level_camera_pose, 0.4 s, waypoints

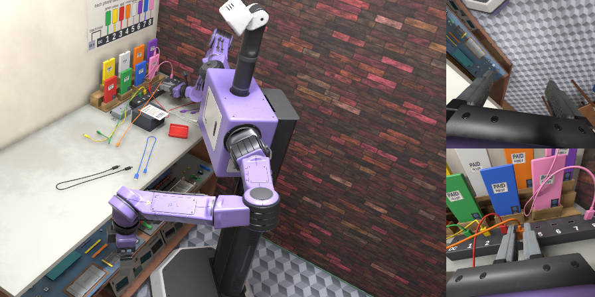R -101 1141 1995, -83 22 51, 52 -3 86, 15. L -96 1015 794, 0 100 0, 24 0 -97, 94. Base. Camera 1215, 11 59 80, 98 -18 0
R475785749417522551552497586015 L476754448500600500524500403094 B500500500

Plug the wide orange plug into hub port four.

R465785754415521548549500587000
